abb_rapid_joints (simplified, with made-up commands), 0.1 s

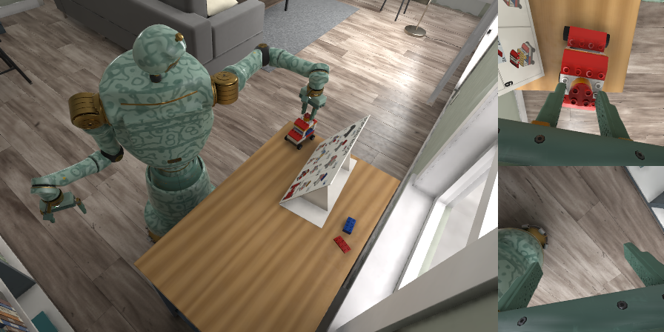R joints -4 -4 58 123 142 139 72, 194 -472 635, 1 0 -100, 5 -100 0, 110. L joints 109 136 -86 113 -131 120 -135, 162 620 894, 0 0 -100, -94 -34 0, 41. Torso joints 199. Base. Camera 996 -23 1741, -58 26 -78, 34 94 6
T_ROB_R: MoveAbsJ [-4.3,-3.7,57.8,123.3,141.9,139.5,72.1], v10, fine, tool0;
T_ROB_R: g_MoveTo 110.0;
T_ROB_L: MoveAbsJ [108.8,135.6,-85.6,112.6,-131.0,120.5,-134.6], v10, fine, tool0;
T_ROB_L: g_MoveTo 40.7;
Set_torso [199.1];
Set_base [0.0,0.0,0.0];

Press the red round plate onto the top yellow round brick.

T_ROB_R: MoveAbsJ [-4.2,-3.8,57.9,123.0,141.9,139.1,72.1], v20, fine, tool0;
T_ROB_L: MoveAbsJ [107.3,135.7,-81.1,113.7,-131.1,124.9,-136.1], v200, fine, tool0;
Set_torso [200.4];
Set_base [0.2,-0.1,0.0];
